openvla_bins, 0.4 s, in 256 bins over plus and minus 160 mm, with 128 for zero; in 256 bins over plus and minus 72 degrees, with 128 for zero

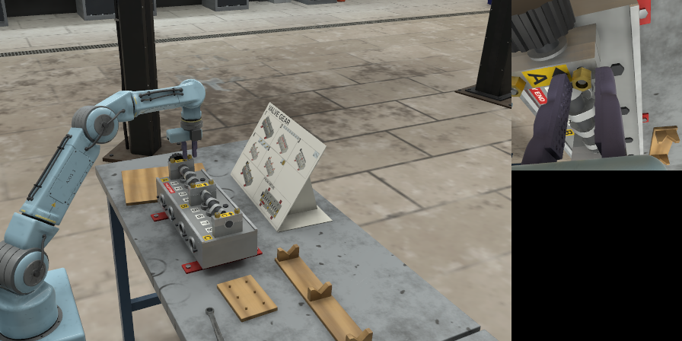R -200 -54 1800, -2 90 43, 90 -17 40, 20. Base. Camera 922, 1 -90 -43

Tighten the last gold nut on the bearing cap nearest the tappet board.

123 126 132 129 53 92 72 128 128 128
